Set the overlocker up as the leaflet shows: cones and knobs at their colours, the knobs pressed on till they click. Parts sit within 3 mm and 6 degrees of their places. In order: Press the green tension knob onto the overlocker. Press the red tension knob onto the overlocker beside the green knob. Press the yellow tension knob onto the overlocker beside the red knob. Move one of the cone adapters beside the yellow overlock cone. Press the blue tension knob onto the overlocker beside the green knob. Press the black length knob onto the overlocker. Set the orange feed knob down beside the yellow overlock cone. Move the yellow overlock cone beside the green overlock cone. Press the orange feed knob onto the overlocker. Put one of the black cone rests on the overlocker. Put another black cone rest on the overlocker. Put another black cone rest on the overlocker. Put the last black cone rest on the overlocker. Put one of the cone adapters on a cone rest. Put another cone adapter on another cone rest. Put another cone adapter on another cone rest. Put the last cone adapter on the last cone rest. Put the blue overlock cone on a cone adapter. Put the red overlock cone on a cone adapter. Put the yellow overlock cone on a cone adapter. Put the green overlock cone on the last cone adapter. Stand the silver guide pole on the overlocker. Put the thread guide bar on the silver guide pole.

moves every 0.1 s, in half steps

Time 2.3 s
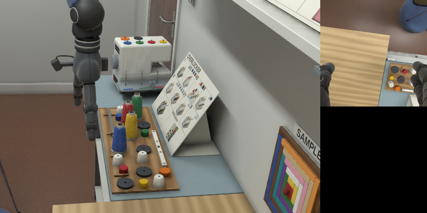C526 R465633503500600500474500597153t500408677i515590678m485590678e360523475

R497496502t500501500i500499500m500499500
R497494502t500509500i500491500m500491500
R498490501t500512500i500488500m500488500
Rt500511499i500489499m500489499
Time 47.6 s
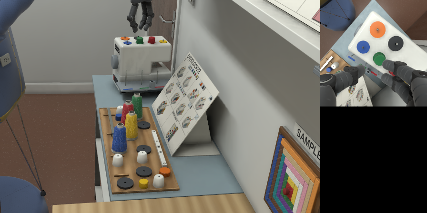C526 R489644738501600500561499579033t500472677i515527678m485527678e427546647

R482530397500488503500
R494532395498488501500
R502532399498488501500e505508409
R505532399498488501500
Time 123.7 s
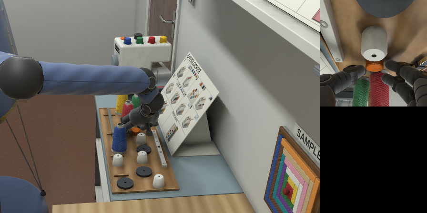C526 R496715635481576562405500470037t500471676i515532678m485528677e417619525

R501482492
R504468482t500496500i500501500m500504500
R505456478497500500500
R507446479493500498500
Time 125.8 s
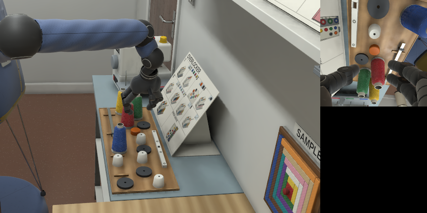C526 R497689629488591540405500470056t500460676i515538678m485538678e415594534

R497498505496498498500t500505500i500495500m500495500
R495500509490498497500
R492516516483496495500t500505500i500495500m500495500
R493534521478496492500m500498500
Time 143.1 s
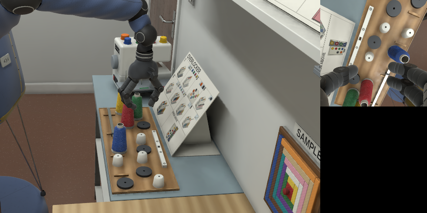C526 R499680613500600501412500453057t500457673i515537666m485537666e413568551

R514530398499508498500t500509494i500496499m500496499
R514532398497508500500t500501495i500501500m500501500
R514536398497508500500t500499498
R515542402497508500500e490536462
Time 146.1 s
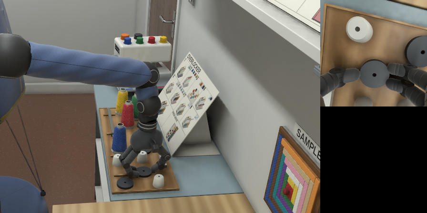C526 R505722569501600500406501465047t500464658i515533660m485534660e411605525

Rt500512501i500491497m500490497
Rt500513500i500489497m500489497
R496500501t500509499i500491497
R496484501t500509495i500492497m500491497
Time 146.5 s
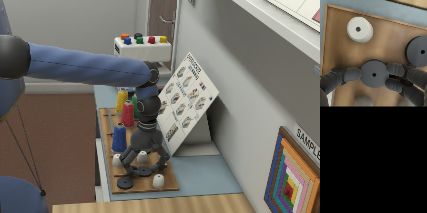C526 R506721569501600500406501465044t500465661i515531660m485532660e411605525

R497462502t500508495i500494498m500493498
R496432511498502501500t500507496i500496499e496468511
R494414525500504500500t500506496m500494498e495450519
R492408542500504500500t500506497i500497499m500495499e499448524
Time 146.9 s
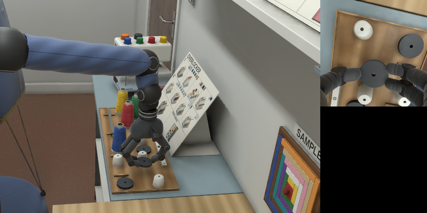C526 R505710571501600500406501467043t500465660i515530660m485532660e409598526

R489414560500504503500
R487426577500506503500
R484442589501506502500t500505498
R481456599501506502500e522472534
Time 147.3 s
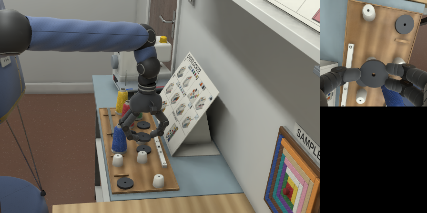C526 R503695584500600500405500470043t500465660i515530660m485532660e410590532

R479466603501504502500m500496499e527470540
R480476607501504502500i500498500e527468545
R480484607501506502500e531476542
R480488607501506502500e533482542
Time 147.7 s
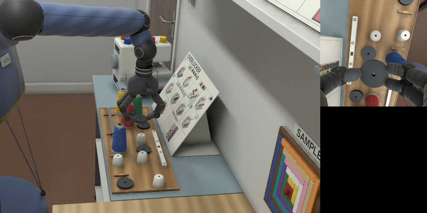C526 R498689609500600500403500474043t500465660i515530660m485532660e416582542

R480490607503506500500e535490541
R480490607503506500500t500505497e536492543
R479490606503506500500e539494546
R478490609503506500500e538492549
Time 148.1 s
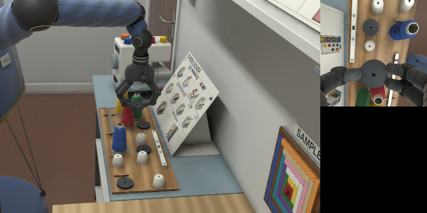C526 R495687629500600501402500478043t500465659i515530660m485532660e423579552

R480490607503506500500e539494553
R480490607501506502500e539494556
R480490607501506502500e540496557
R478490609503506500500e537494560
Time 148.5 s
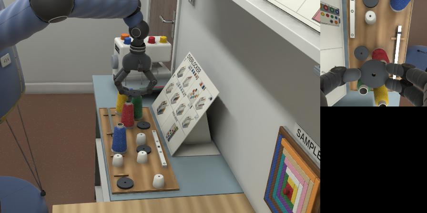C526 R491685655499600501401499484044t500465659i515530660m485532660e432576566

R479490606503506500500e535494561
R479490606503504500500e536496566
R480490607503504500500e536498568
R478492609503506500500e533500571
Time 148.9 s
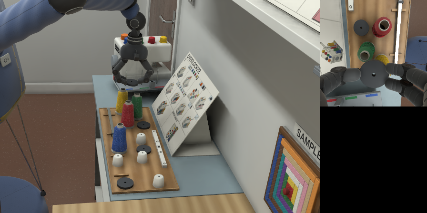C526 R487684677499600502401499488044t500465659i515530660m485532660e439573581

R478490609503506500500e531500575
R479490606501504502500e529500576
R479492606501504502500t500504498i500498499e529502579
R479496606502504499500e528504577
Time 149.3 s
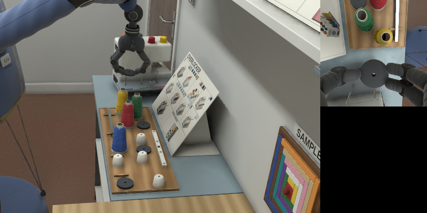C526 R483682697498600502400499491044t500465659i515530660m485532660e446572599

R481498599502504499500e525506574
R483504579503504500500e520510558
R488508555
R494504528
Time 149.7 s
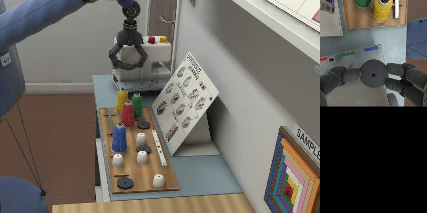C526 R480683716498600503400499494044t500465659i515530660m485532660e450573613

R497500510
hold
hold
R497500502
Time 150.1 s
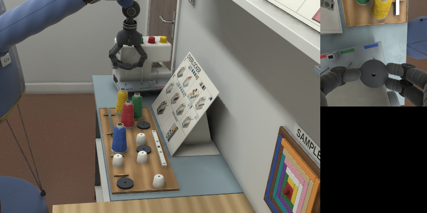C526 R480684719499600503400499494044t500465659i515530660m485532660e450573613

R497504502
R497508500
R497508500
R497508500
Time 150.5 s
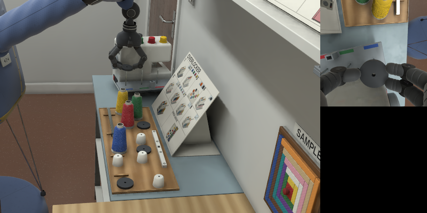C526 R479685718499600504400499494044t500465659i515530660m485532660e451574613

R497508502
R497508502
R497508502
R498508501
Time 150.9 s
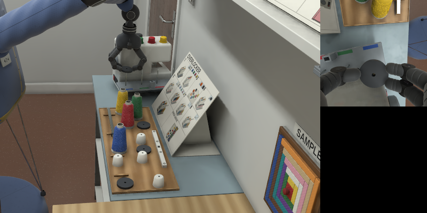C526 R479688718498600503400499494044t500465659i515530660m485532660e451576613

R498508501
R497506502
hold
hold
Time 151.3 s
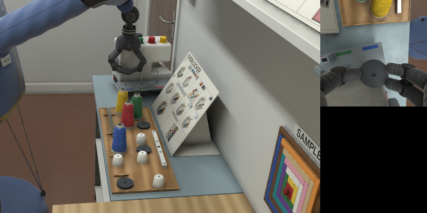C526 R479689718499600503400499494044t500465659i515530660m485532660e452577613

hold
R498512501
R498526501
R498532501
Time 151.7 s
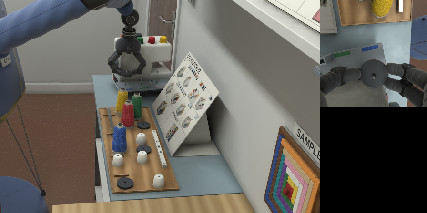C526 R479693718498600503400499494044t500465659i515530660m485532660e453578613

R500532503499500498500
R498532501
R498532501e511518504
R498532501e511520501
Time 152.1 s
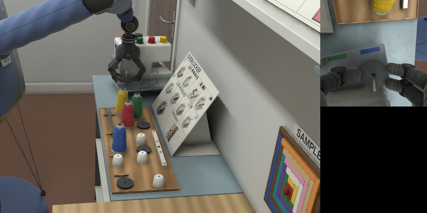C526 R479701718499600503400499494044t500465659i515530660m485532660e456582614

R498530501e512522503
R498526501i500497499m500495498e510518500
R498516501
R498508501
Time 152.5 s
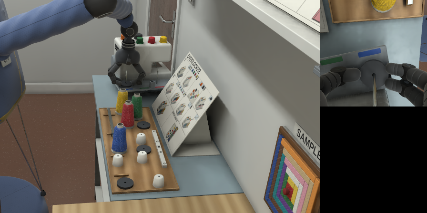C526 R479706718499600503400499494044t500465659i515530660m485532660e457585615

Rt500505498
hold
hold
Rt500502499i500498499m500497499
R497496502t500499500i500499500m500499500
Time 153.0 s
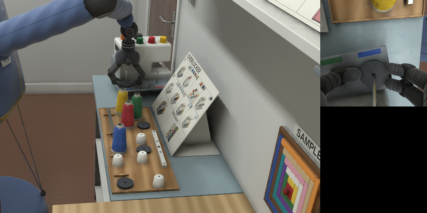C526 R479706718499600503400499494044t500465659i515530660m485532660e457585615

R498494501t500499502i500502500m500501500
R500490503t500497505i500503500m500503501
R500488503t500497507i500505502m500505504
R497486502t500497505i500507507m500506507
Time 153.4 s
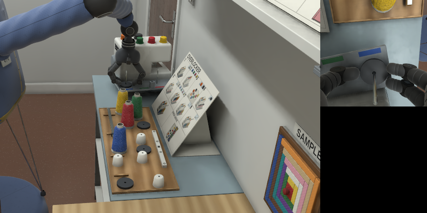C526 R479705718499600503400499494048t500463662i515532660m485533660e457585615

R498482501t500499501
R498474501
R498466501i500501501
R497458502
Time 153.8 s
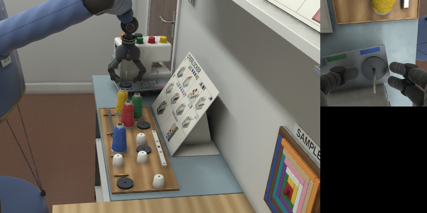C526 R479700718499600503400499494055t500461665i515539667m485539667e455582614

R497452502
R499450498t500499500
R507452479500492500500e480472480
R515458458500484500500e476472466
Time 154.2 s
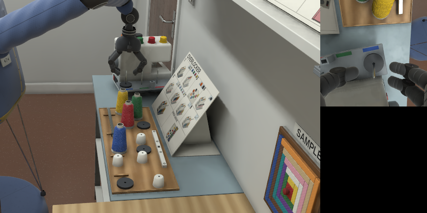C526 R480690716499600503400500492056t500460665i515539667m485539667e452576612

R522472437498474501500e479480453
R526488426498466501500e481490446
R526496423499464498500e481492446
R526496426499464498500e479492450
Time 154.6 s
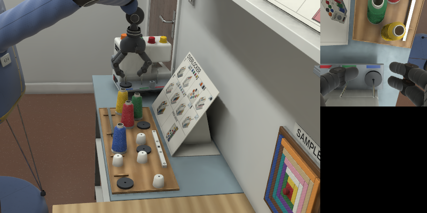C526 R485686701499600503405499469056t500460665i515539667m485539667e447573600

R524496430499464498500e481492456
R522498431497466500500e481494459
R522496431497466500500
R524496433499464498500
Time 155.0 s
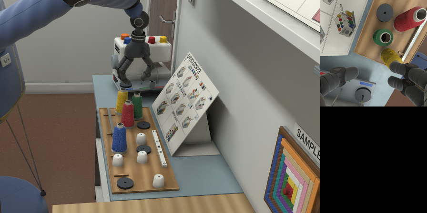C526 R490686685498600502416499445056t500460665i515539667m485539667e442571591

R524498433499464498500
R522498431499466498500
R522498431499464498500e478492466
R524500430498464497500
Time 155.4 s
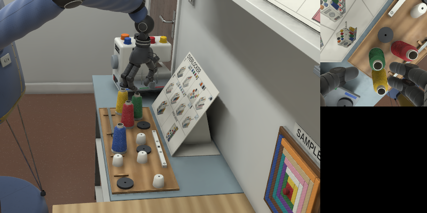C526 R496686670499600501434500425056t500460665i515539667m485539667e437569582

R524508430498464497500
R524522430499466498500
R520546441499466498500
R515570458499468498500e514530482
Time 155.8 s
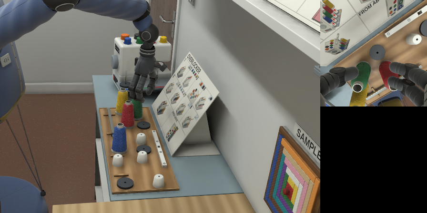C526 R501690657499600501453500412056t500460665i515539667m485539667e435571575

R507586479499478498500e525538493
R500588497e532550495
R497572502e533560487
R497548502e528562478
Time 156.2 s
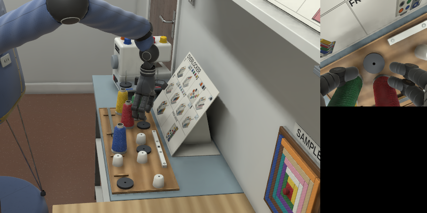C526 R502708653500600500466500406056t500460665i515539667m485539667e440581573

R497524502e518542484
hold
hold
hold
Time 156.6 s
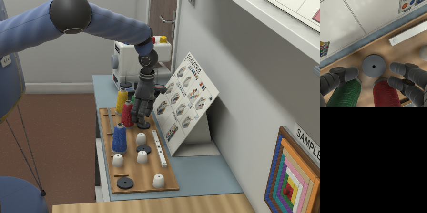C526 R502713653500600500465500406056t500460665i515539667m485539667e442586571

R500514500
R500530497
R500532497
R498522501
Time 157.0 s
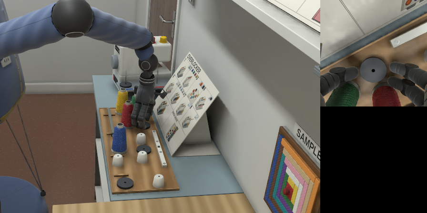C526 R502718652500600500465500406056t500460665i515539667m485539667e444589571

R497508502
R497500502
Rt500499501
hold
R498500501t500501498i500496494m500496494
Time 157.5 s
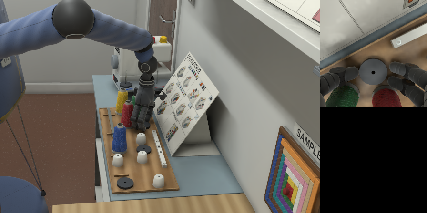C526 R502720652500600500465500406056t500460665i515539667m485539667e444590571

R498506501t500505494i500495494m500495493
R498512501i500495495m500496494
R498510501t500503496i500497498m500497498
R497506502t500501500i500501500m500501500
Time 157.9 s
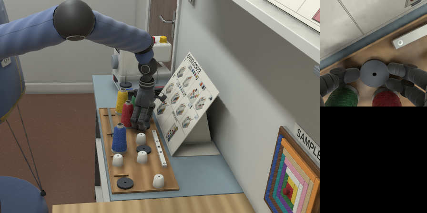C526 R502721652500600500465500406047t500464659i515534660m485534660e445591571

R497504502t500504503i500496499m500495499
Rt500512501i500491497m500491497
Rt500514499i500488496m500488496
R497500500t500510500i500492498m500492498
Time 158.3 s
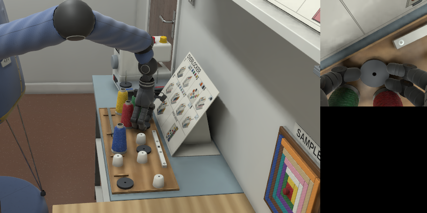C526 R503721652501600501465501406044t500466661i515532660m485532660e445591571

R497484500t500509494i500490497m500490497
R497460500t500507495i500492498m500493498
R498432501i500493499e481464502
R498412504t500506496i500495499m500495499e475454504
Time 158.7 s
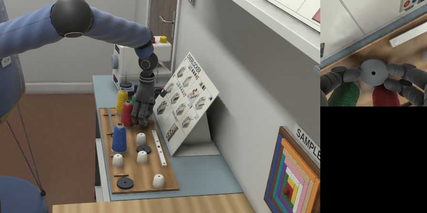C526 R502714652500600500465500406043t500465660i515531660m485530660e442586570

R497400512498506501500m500496499e476452511
R498400527500512503500t500506497e482456519
R496416557501516502500e498466537
R493440582501520502500t500505497e514478553
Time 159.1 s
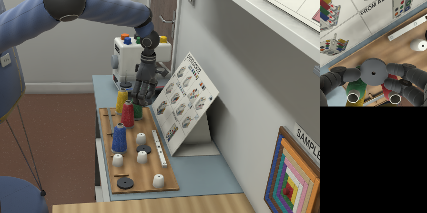C526 R502694658500600501458501409044t500465659i515531660m485530660e438576575

R491462599500522503500i500496499e526490566
R490476607500522503500m500497499e533498571
R490484610501522502500t500505498e533502571
R488484608503524500500
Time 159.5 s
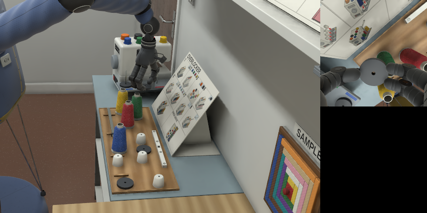C526 R500688680499600501444500417044t500465659i515531660m485530660e444574590

R489484605503524500500
R489486605503524500500
R488486608503522500500
R490486610503522500500e523506578
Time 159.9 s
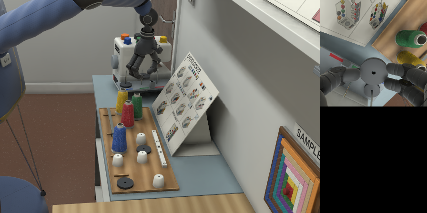C526 R499685703499600503430501429043t500465659i515531660m485530660e450575606

R489488605503520500500e519506579
R490490597503518500500e517512570
R492502570503512500500e517518550
R495510542503506500500
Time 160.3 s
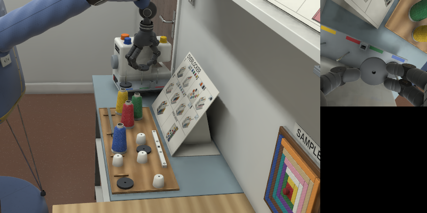C526 R497684723498600504421501439043t500465659i515531660m485530660e453577621

R496510518
hold
hold
hold
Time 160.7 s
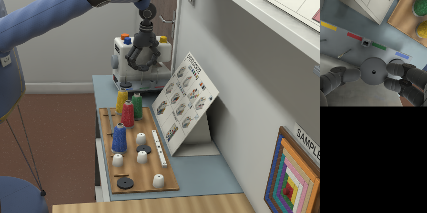C526 R497686725498600505421502439043t500465659i515531660m485530660e454578622

hold
R497500505
R497504505
R498506504
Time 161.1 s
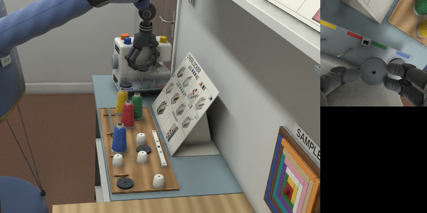C526 R497686725498600505421502439043t500465659i515531660m485530660e454578623

R498508501
R497508502
R497506502
hold
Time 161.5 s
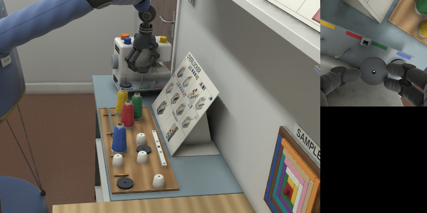C526 R497688726498600505421502439043t500465659i515531660m485530660e455579623

hold
R498498501
hold
R498502501
R498508501503496500500
R498514501507490502500
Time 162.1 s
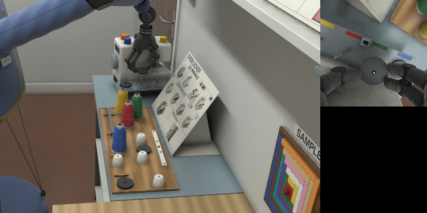C526 R497690725498600507422502438043t500465659i515531660m485530660e456580622

R499520498511488504500
R497522500511488501500
R498522501508492501500
R498524501
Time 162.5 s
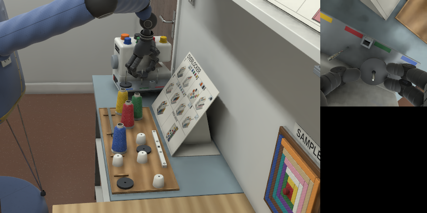C526 R497695725495599513427505432043t500465659i515531660m485530660e458585616

R498530501
R497532502
R497530502
R498526501
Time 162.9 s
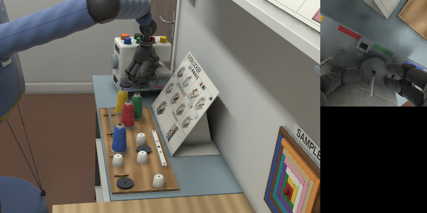C526 R497702725495599513427505432043t500465659i515531660m485530660e460590616

R498520501t500504499i500497499
R498512501
hold
hold
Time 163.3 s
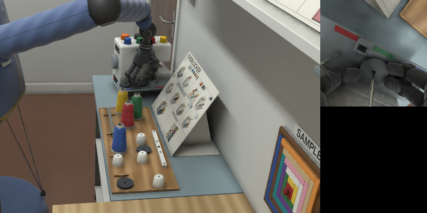C526 R497705725495599513427505432043t500465659i515531660m485530660e461592616

hold
R500496503500498500500t500503499m500498499
Rt500501500i500499500m500499500
R497494502t500499501i500501500m500501500e498494504
